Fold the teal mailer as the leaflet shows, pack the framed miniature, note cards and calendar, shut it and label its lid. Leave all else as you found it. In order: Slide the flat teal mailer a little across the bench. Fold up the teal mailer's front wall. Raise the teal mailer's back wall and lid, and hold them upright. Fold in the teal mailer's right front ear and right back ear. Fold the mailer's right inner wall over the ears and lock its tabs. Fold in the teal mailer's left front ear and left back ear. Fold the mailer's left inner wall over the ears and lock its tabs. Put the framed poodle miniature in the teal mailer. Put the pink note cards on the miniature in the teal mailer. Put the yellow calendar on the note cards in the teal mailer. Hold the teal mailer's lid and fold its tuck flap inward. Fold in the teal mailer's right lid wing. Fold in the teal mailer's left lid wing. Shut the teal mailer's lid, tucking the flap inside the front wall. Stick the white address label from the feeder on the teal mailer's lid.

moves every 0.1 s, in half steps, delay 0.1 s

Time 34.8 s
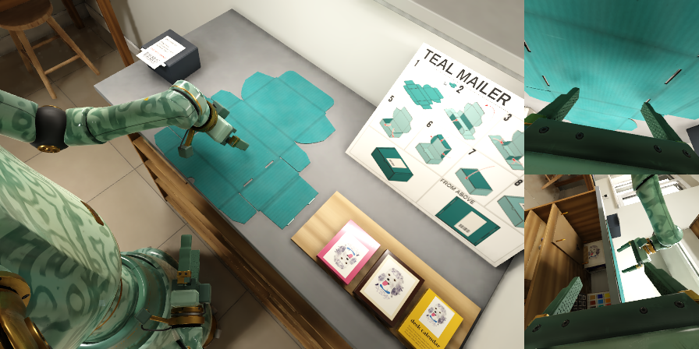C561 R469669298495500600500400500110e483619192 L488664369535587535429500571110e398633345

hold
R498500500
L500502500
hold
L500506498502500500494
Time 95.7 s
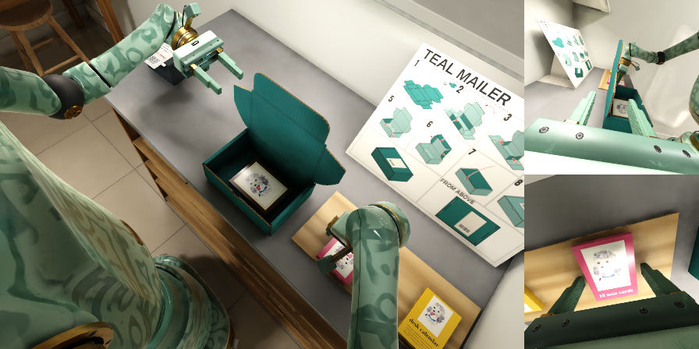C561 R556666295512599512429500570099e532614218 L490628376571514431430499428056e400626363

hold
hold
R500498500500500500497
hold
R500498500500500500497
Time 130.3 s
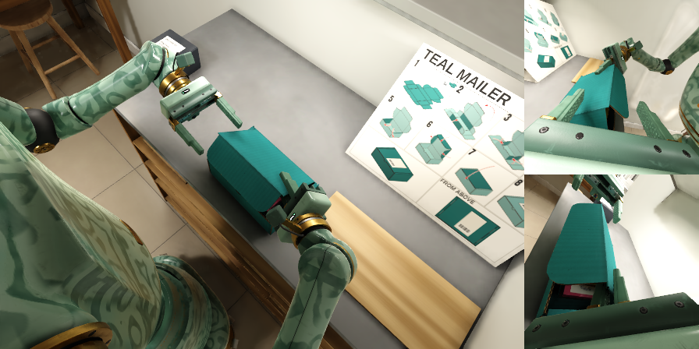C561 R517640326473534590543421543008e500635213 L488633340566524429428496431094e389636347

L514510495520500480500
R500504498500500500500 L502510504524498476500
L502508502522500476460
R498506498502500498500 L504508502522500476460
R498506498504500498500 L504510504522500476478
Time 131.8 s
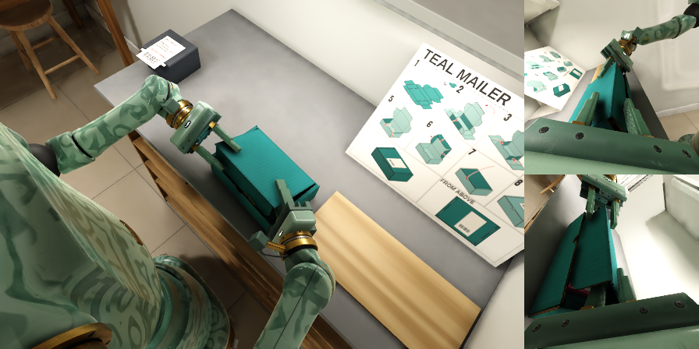C561 R515646324478521595525407526020e487637211 L491644336575521437438554443044e391640329

R507492469 L498504500
R513486441 L498506498500500500503
R516482426 L498508498502498500500
R516482426e497476440 L498508498
R516482428e493476446 L496512496502500498500
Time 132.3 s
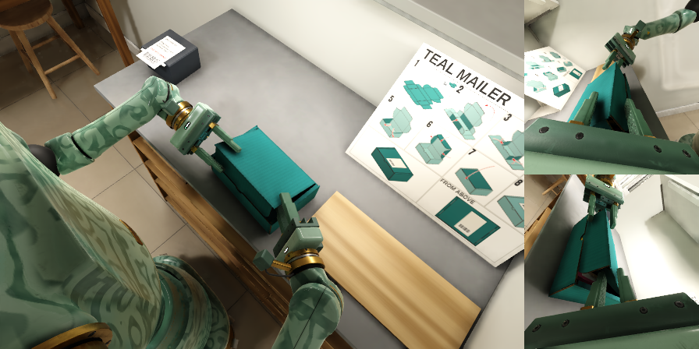C561 R518644313479522595526407527020e488634201 L491645336576521438438555443048e391640328

R514484436 L496514496
R509490461 L496510496
L498504498502500500500
hold
hold
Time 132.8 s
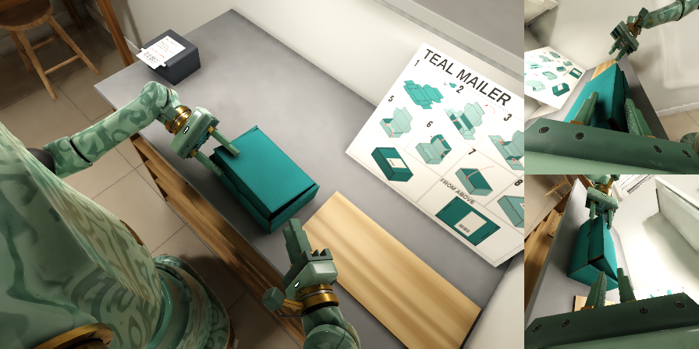C561 R521641300479522595526407527020e487629191 L490647335576520438439557444047e390641326

R507494509481504516497 L495500494488500523525
R514486519463508533495 L491502491476500544536e493494535
R516484523455508538500e604462501 L491512491470500547500e497494534
R512486523453508540497e604464519 L489524491470500541503e499496528
R508488525453510540500 L489528491475500530500
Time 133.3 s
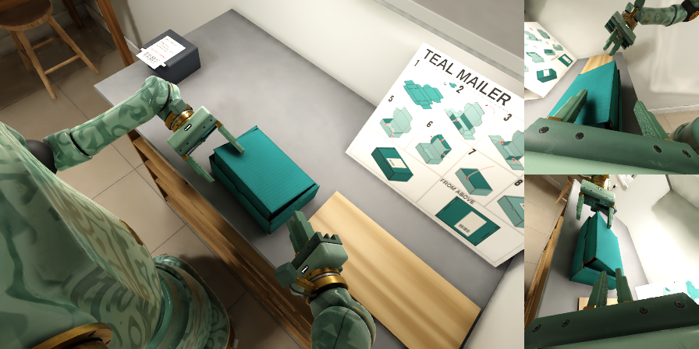C561 R523639304477538589543422545015e502624191 L489648333570529435429532438084e389640332

R506490528453510538500 L493524495482500520500
R504492528453510538500 L496516498491500511500
R501494532453510540496 L498502500
R497496538455510540500e557482581 L498476502
R494496547461508536494e544490590 L493454509504500498492
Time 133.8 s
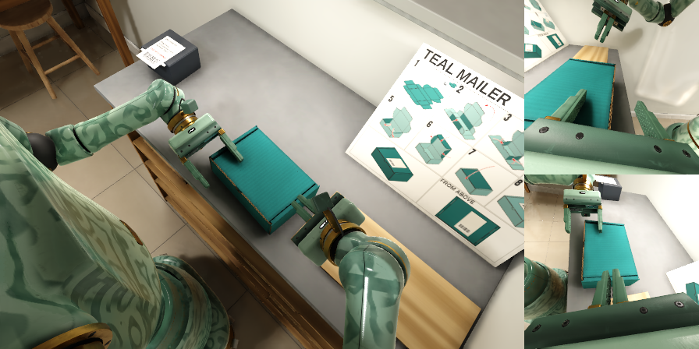C561 R524637312465563569569468565006e527614204 L487653332565531430425511435086e389639335

R486500572472506525500e529502602 L467466539519496488500
R482504588485504511500e511512605 L442492571532490479493
R486502564 L429504587540488472500
R494498523500500500500 L427504587540488472493e444494483
L429504585540490474500e454496480
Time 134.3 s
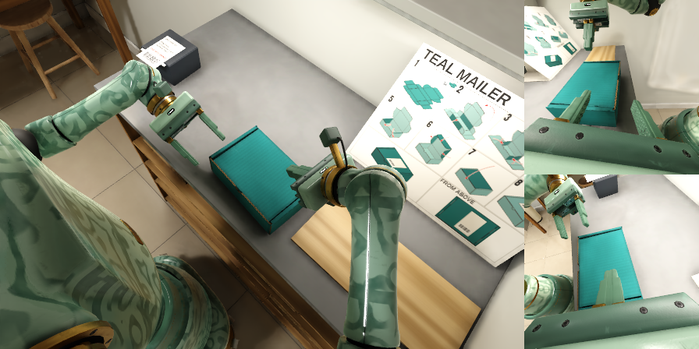C561 R521637329455570556575497566000e534614228 L477648346573535442432534435072e378638336

L431506586540490474493e462496479
L430506591542488472500e468496481
L428504591542488472493e474496482
L428504589540488474500e485498487
L429504587540488474493e493500493
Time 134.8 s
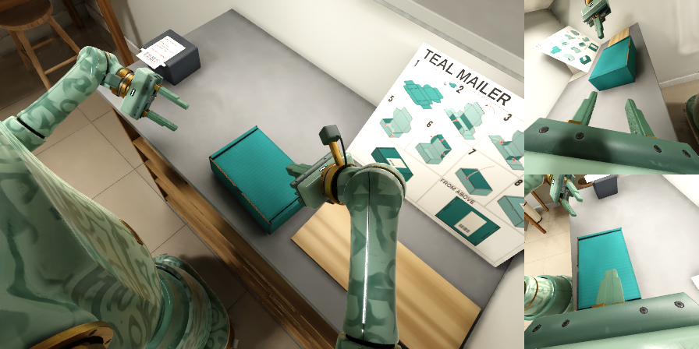C561 R521637329455569556575496566000e533614228 L458649370587533463452571449051e368637331

L430502589540488472500e498500500
L428502591540488472493e503498510
L428500589540486472500e508498519
L428500589542486472493e510496527
L426500589542486474500e512494541
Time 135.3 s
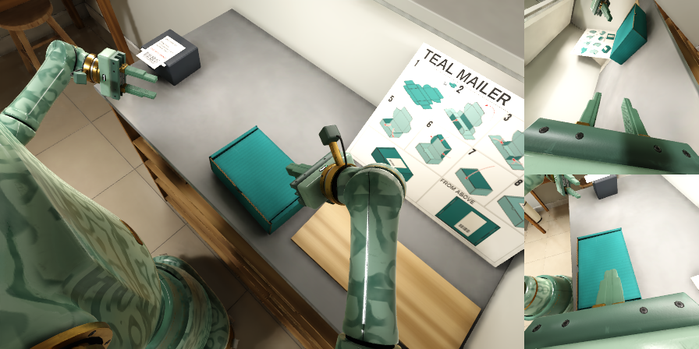C561 R522637329455569556575496566000e533614228 L438650394597519483477594476037e367636333

L431500582538488477500e510490549
L458500550523492484500
L485500517
hold
hold
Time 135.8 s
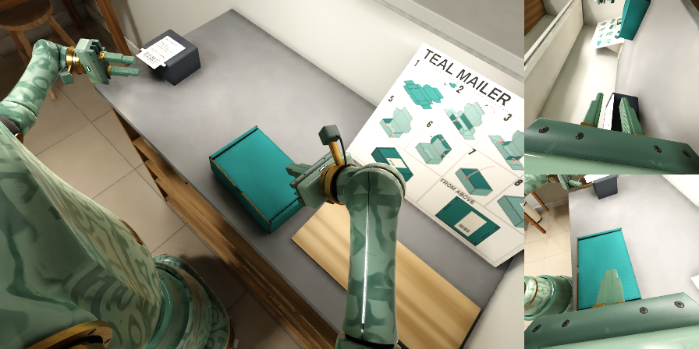C561 R521637329455569556575496566000e533614228 L425650410600505494495600500030e369635342

hold
hold
L500500500
L500502500
hold
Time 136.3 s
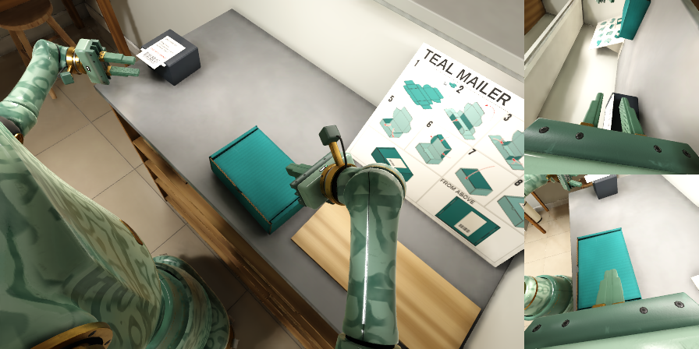C561 R522637329455569556575496566000e533614228 L425650410600505495495600499030e369635342

L500500500
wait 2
L518506518
L533514537
L533512537
L522504526
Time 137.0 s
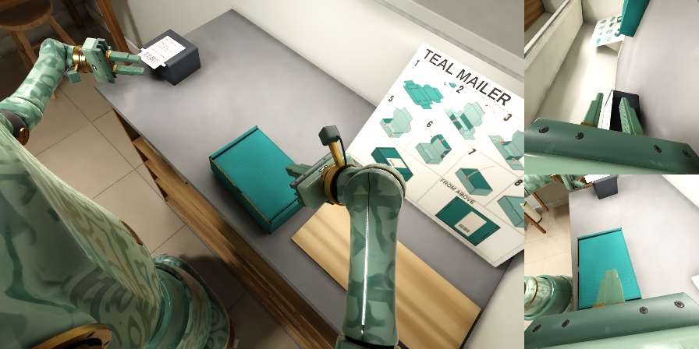C561 R521637329455569556575496566000e533614228 L428652414600505494495600499030e373634346

L511498511
hold
hold
L500500500
hold
L500500500500500500470
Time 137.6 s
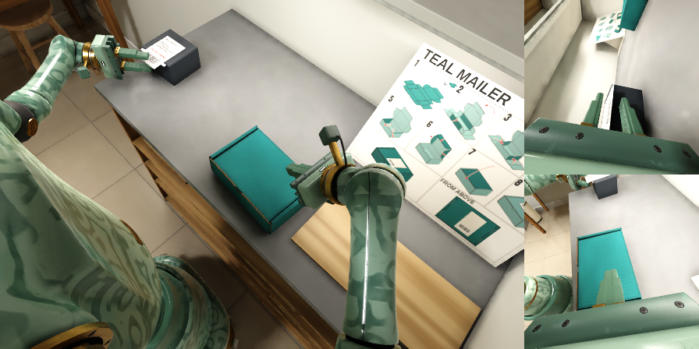C561 R522637329455569556575496566000e533614228 L432652417600505494495600499030e375633350

hold
hold
hold
L498490498
R500500500 L500472498
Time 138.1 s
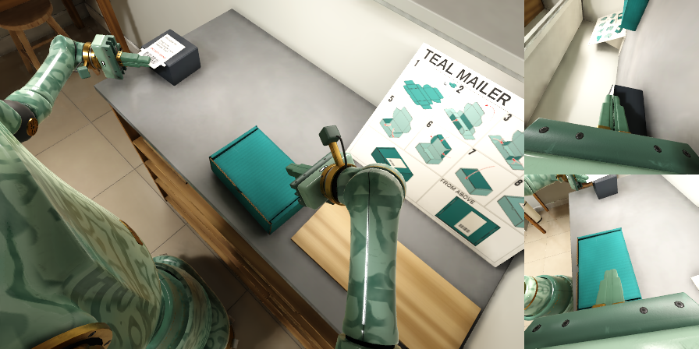C561 R522637329455569556575496566000e533614228 L432652417600505494495600499000e375633350

L500448498
L498430498e487500491
L500438498
L500470498
hold
